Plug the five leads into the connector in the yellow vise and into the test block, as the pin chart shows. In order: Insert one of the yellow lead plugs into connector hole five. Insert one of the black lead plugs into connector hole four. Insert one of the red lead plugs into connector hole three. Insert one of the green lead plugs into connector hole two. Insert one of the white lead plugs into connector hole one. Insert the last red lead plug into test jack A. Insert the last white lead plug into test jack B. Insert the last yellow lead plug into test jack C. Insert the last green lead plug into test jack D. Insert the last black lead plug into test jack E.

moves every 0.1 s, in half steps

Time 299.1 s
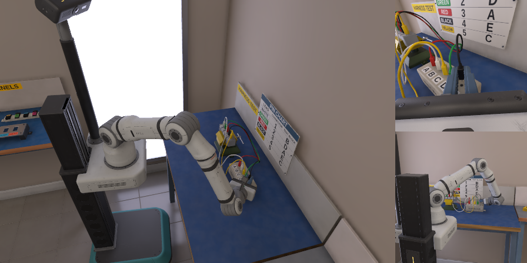C540 R566738451549524584586500450010e490649431

hold
hold
R497506502
R497510502
R498512501
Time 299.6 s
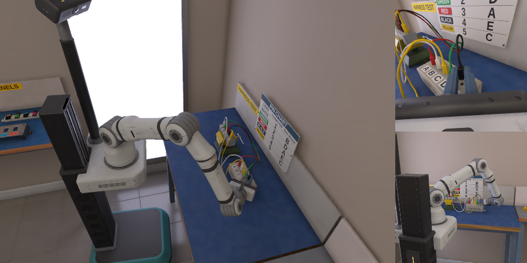C540 R566739451549524584586500450010e490650431

R500512500
R498514501
R498514501
R499516498
R499520498
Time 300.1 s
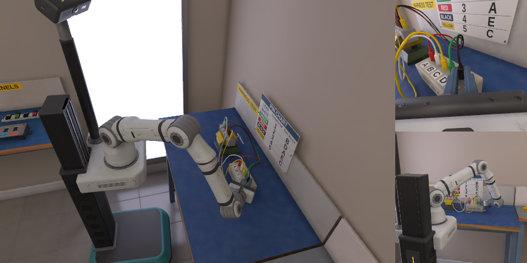C540 R565742451549524584587500450010e491652430

R502524499
R500526500
R500522500
hold
R500516500
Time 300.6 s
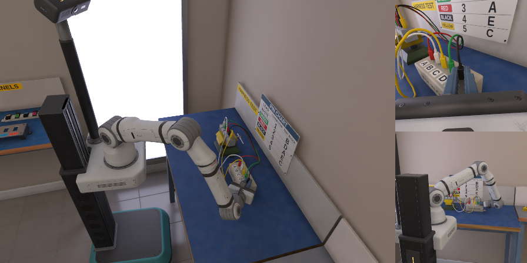C540 R565743451549522584586500450010e492655429

R500508500
R500500500
R500494500
hold
hold
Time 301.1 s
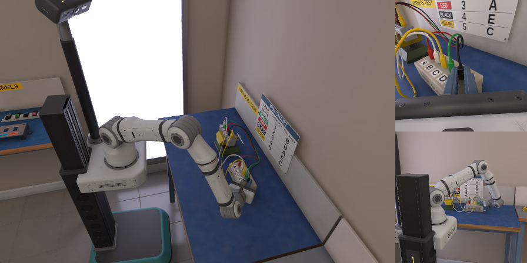C540 R565743451549525584586500450010e491653430

R500504500
R500514500
R500516500
hold
R500510500
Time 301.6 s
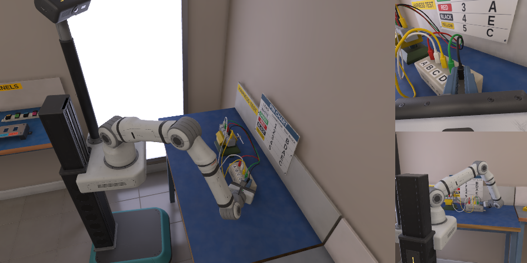C540 R565743451549523584586500450010e492654429

R500504500497500502514
hold
R500502500
hold
R498498497
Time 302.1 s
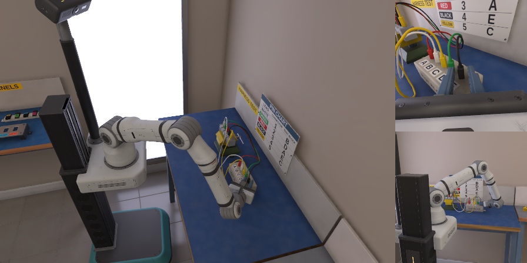C540 R565744451549524584586500450024e491654430

R493490486
R484480472
R476474460
R471472452498500501510
R471462445492500506500
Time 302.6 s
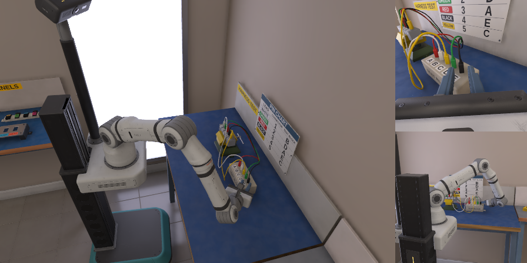C540 R560738442549526583586500450029e487650426

R467450443484500508520
R470446448481500510500
R476450456482500512512
R482460469485500510500
R487470480490498507500
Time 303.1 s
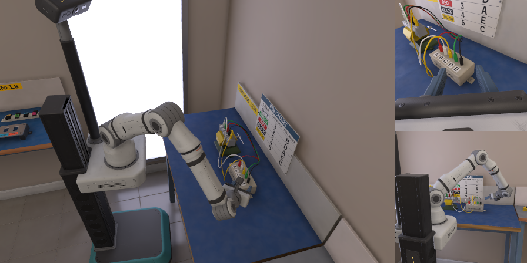C540 R553725430546543578586500449054e476635426

R493484490
hold
hold
R500500500
hold
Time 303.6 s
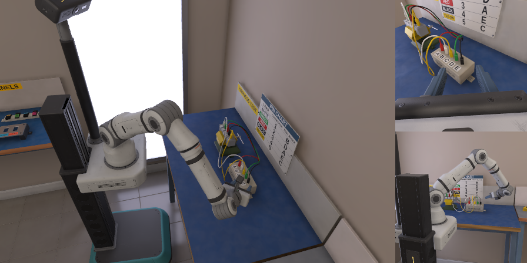C540 R553724429545544578587500450054e475634426

hold
hold
hold
hold
hold
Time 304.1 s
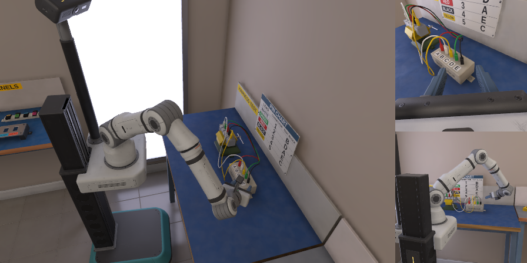C540 R553724429545544578587500450054e475634426

done
